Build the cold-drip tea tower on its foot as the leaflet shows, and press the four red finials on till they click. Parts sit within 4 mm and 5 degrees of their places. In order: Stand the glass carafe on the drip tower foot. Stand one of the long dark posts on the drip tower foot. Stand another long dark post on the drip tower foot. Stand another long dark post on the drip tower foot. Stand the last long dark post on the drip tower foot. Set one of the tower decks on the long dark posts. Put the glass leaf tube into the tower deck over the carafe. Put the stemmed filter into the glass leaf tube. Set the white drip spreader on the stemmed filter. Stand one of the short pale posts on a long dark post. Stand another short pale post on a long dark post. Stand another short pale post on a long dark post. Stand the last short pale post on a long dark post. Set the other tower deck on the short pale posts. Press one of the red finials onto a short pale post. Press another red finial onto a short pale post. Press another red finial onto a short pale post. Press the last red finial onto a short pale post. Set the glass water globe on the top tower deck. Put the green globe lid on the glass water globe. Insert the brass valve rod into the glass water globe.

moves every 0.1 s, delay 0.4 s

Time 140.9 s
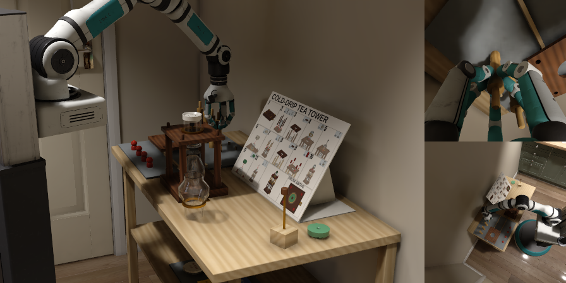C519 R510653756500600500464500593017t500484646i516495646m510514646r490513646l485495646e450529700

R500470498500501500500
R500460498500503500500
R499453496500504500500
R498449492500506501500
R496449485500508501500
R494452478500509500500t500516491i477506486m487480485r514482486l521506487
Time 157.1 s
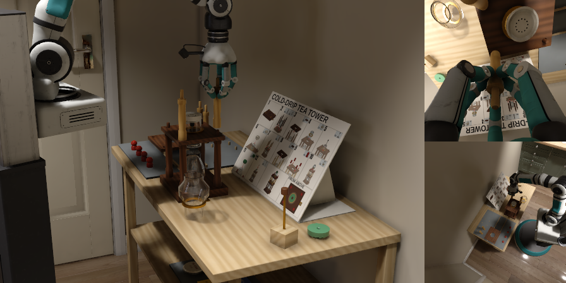C519 R508603665499600500571501570017t500484645i516495645m510513646r490513646l485495645e421490652

R499504499
R499504499
R499503499
R499503499
R499504500
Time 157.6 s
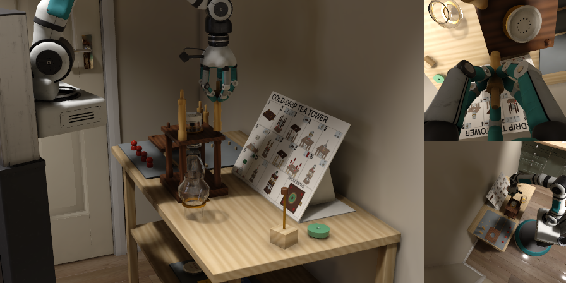C519 R508606665499600500571501570017t500484645i516495645m510513646r490513646l485495645e422490652

R499504500
R499503499
R499502499
hold
Rt500519488i476507484m484478482r514477482l524508484
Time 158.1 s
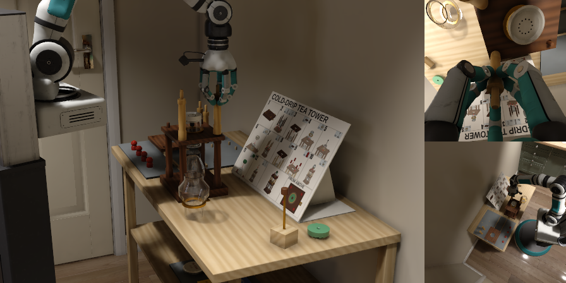C519 R508608665500600500571501570017t500484645i516495645m510513646r490513646l485495645e423491652

Rt500522486i473508481m482476479r516475479l527509481
Rt500521486m483476479
Rt500510495i487504493m492488492r508488492l513504493
Rt500499500i500500501m500500501r500500501l500500501
Ri501500500m500501500r500501500l499500500
Rt500499499m500501499
Rt500500499i500500499m500500499r500500499l500500499
Rt500499499i501499499m501501499r499501499l499500499
Rt500495500i505498499m503505500r496504499l495498499
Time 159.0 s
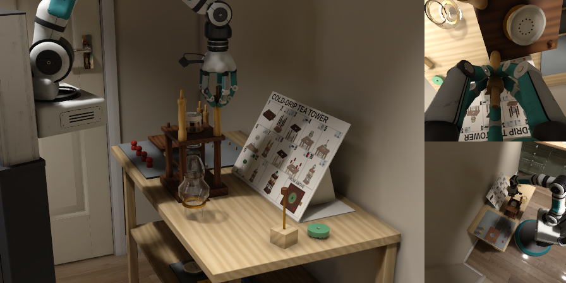C519 R508609665500600500571500570019t500482646i517494646m510514647r490514647l483494646e424491652

R500496499i504499500m503504500r497504500l496499500
R500487499t500494501i507498501m504506501r496506501l493498501
R499475501t500492501i508498501m505507501r495507501l492497501
R499464503t500490501i511497501m506508501r494509501l489497501
R498459511t500490501i510497501m506508501r494509501l489497501
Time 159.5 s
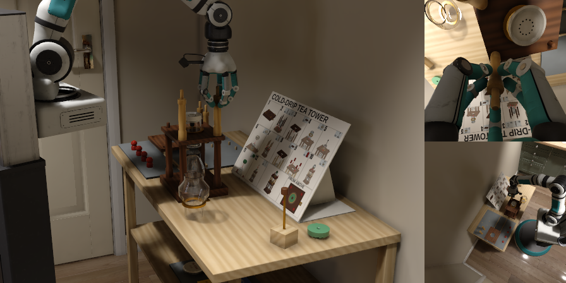C519 R508609665499600500571501570027t500479645i520493645m512517646r488517645l480493645e424491652

R497460524t500493500m505506500
R497473537
R496493547501501500500i502499500
R496510550
R496519550
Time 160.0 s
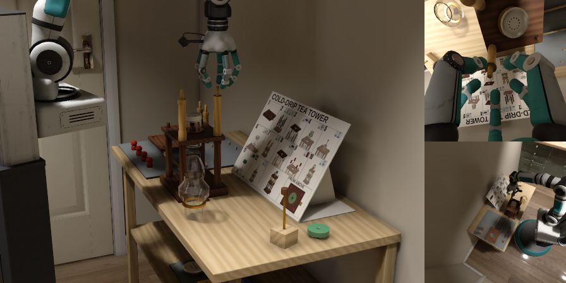C519 R507593669500600500571500570053t500465647i532490647m520528647r480528647l467490647e417489651

R496522549500501500500
R495522548
R495522548501501500500
R496523548
R495523547501501500500
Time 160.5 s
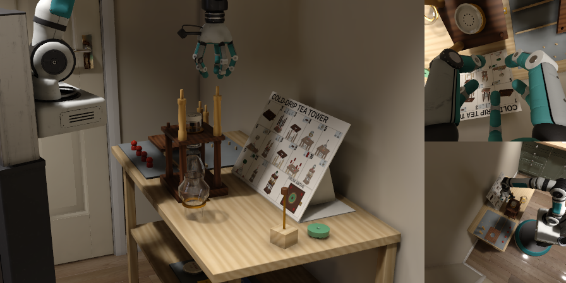C519 R506594695500600500572501570058t500463646i535488647m522530647r479530647l465489647e419490657

R495522547
R496522548501501500500
R496522548
R496522547501501499500
R496522547501501499500
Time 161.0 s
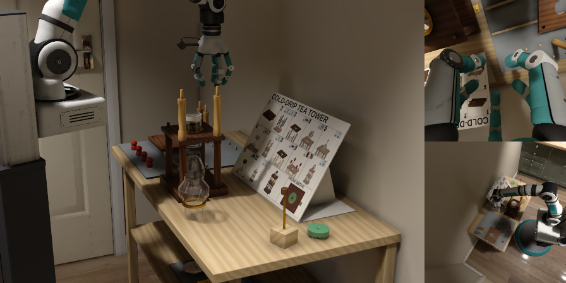C519 R503607722499600499573501568058t500463646i535488647m522530647r479530647l465489647e428496670

R496522547501501500500
R496522548501501500500
R496522547
R495523547501501500500
R496523544
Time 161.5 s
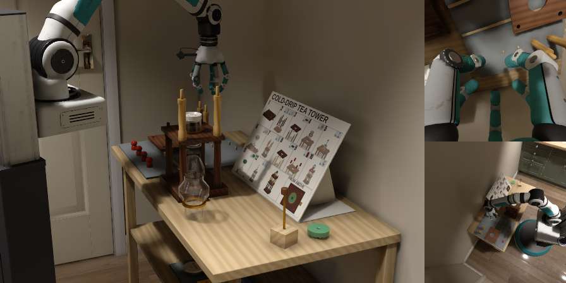C519 R501619749500600499574501567058t500463646i535488647m522530647r479530647l465489647e436506686

R497523539
R498520530
R498516519
R499510509
R499504502501500499500
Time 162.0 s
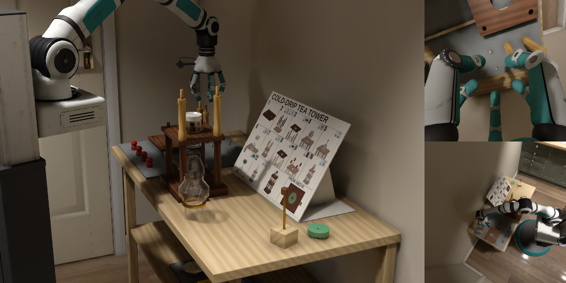C519 R499633776499600499576501565058t500463646i535488647m522530647r479530647l465489647e441523703

hold
hold
hold
hold
hold
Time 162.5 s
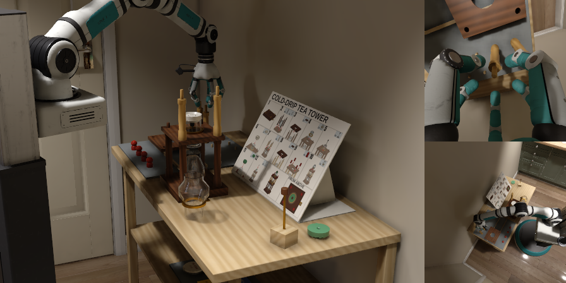C519 R498639783500600500576500566058t500463646i535488647m522530647r479530647l465489647e442533710

R501498498
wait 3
R499508498t500503500i497501500m498497500r503496499l504501499
R499517498t500506500i493502500m496494500r505493499l508502499
R499524498t500509500i490503500m494492500r506491500l510503500
R500525499501500500500t500511500i489504500m493491500r506490500l511503500
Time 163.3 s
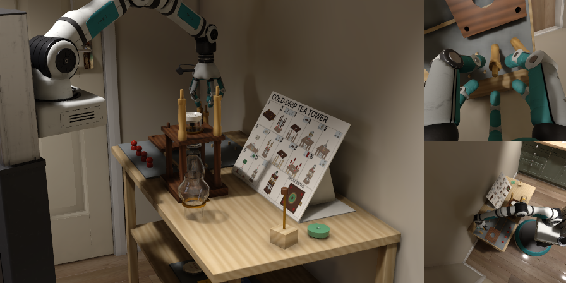C519 R499639783500600500576500566058t500463646i535488647m522530647r479530647l465489647e442533710

R500521499t500511500i489504500m493491500r507490500l511504500
R500515498t500511500i489504500m493490500r507491500l511504500
R499508498t500505500i494502500m496495500r504495500l505502500
Rt500505500i495502499m496495499r502497499l505501499
Rt500506496i490503494m494492494r506491494l509503494
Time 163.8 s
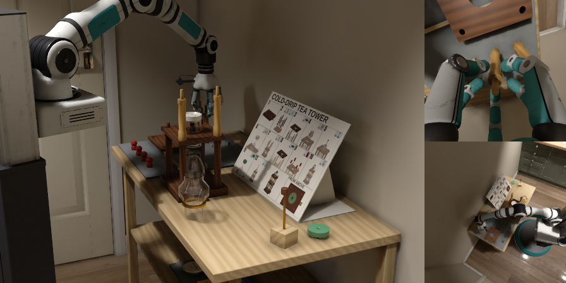C519 R498650783500600500576500565035t500474646i525492647m516521647r485520647l476492647e444538711

Rt500514492i480507487m488483487r513482486l520506487
Rt500518488i474508481m485478482r517477481l525508482
Rt500520488i472509480m484477481r518476479l527509481
Rt500522485i470510476m482475477r519474475l530510477
Rt500523484i468510475m481474476r520473474l531510476
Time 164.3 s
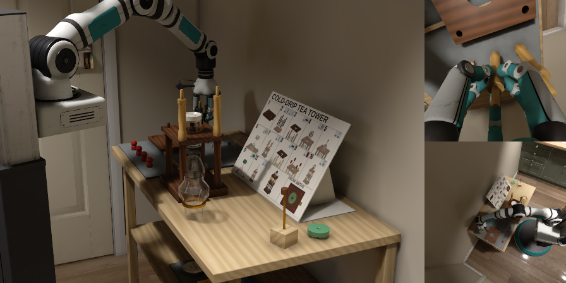C519 R498653783500600500576500565018t500483646i517495646m510514646r490513646l484495646e444540712

R500497499
R500490499t500523484i468510474m481473475r520472473l532510475
R500481498t500524483i467510473m480473474r521471472l533510474
R498470493
R496462486500499500500
R493459475500498500500
